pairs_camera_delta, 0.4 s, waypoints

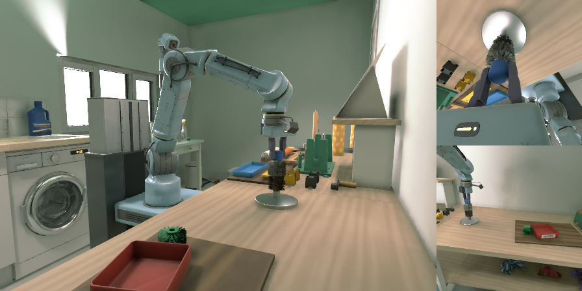R 164 27 786, 1 99 11, -85 6 -53, 30. Camera 1091, 0 -99 -12

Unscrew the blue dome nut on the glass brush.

position x=+2 y=+0 z=-2 rotation rx=+0.0 ry=-8.0 rz=-0.5 grip=-30
